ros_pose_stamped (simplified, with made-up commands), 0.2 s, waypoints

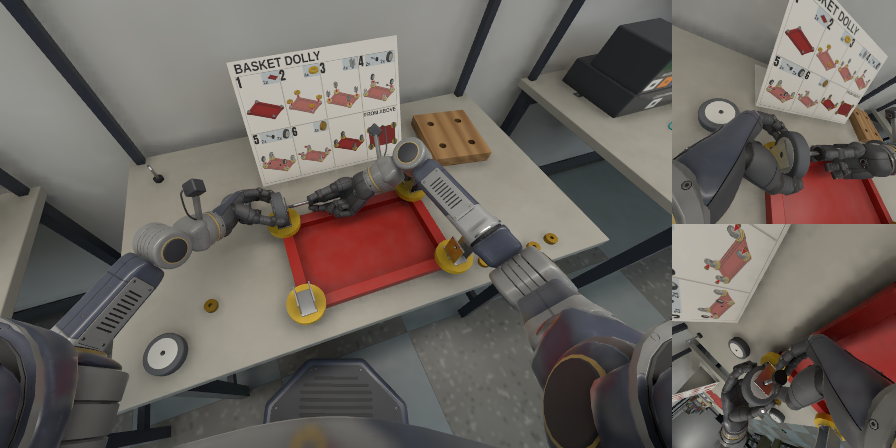R 497 54 85, -33 95 -1, 25 7 -97, 18, tips 15 29 124, 24 63 125, 6 62 125, -10 43 56, -22 41 51. L 472 136 86, 20 -88 -43, -91 -33 26, 68, tips 15 -3 124, 24 -87 125, 6 -86 126, -10 -42 56, -22 -42 51. Base. Head 0 57. Camera 103 1 600, 54 0 -84, 0 -100 0
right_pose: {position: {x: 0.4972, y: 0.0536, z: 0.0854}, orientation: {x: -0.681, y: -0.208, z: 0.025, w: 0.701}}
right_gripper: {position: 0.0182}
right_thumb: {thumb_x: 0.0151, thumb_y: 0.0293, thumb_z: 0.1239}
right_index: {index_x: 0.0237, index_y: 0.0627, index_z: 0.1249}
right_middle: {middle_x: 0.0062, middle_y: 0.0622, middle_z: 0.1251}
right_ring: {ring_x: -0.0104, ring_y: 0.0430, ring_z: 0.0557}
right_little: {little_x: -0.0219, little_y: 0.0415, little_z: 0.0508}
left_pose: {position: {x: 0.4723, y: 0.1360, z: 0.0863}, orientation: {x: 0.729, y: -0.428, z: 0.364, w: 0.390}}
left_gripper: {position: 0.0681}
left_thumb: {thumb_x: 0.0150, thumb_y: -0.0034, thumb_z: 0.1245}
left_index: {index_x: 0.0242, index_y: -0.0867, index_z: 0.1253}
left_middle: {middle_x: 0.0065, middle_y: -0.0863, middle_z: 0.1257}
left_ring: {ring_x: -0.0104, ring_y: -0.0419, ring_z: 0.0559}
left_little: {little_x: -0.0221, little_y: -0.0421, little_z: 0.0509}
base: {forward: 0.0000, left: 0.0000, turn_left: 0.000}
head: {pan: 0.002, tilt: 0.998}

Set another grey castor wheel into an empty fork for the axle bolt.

right_pose: {position: {x: 0.4952, y: 0.0601, z: 0.0857}, orientation: {x: -0.681, y: -0.208, z: 0.025, w: 0.702}}
right_gripper: {position: 0.0031}
right_thumb: {thumb_x: 0.0164, thumb_y: 0.0489, thumb_z: 0.1179}
right_index: {index_x: 0.0220, index_y: 0.0523, index_z: 0.1216}
right_middle: {middle_x: 0.0059, middle_y: 0.0538, middle_z: 0.1217}
right_ring: {ring_x: -0.0106, ring_y: 0.0433, ring_z: 0.0554}
right_little: {little_x: -0.0215, little_y: 0.0414, little_z: 0.0508}
left_pose: {position: {x: 0.4722, y: 0.1363, z: 0.0865}, orientation: {x: 0.729, y: -0.428, z: 0.364, w: 0.390}}
left_gripper: {position: 0.0537}
left_thumb: {thumb_x: 0.0151, thumb_y: -0.0177, thumb_z: 0.1245}
left_index: {index_x: 0.0232, index_y: -0.0788, index_z: 0.1253}
left_middle: {middle_x: 0.0066, middle_y: -0.0790, middle_z: 0.1248}
left_ring: {ring_x: -0.0106, ring_y: -0.0421, ring_z: 0.0558}
left_little: {little_x: -0.0216, little_y: -0.0417, little_z: 0.0511}
base: {forward: 0.0001, left: -0.0002, turn_left: 0.000}
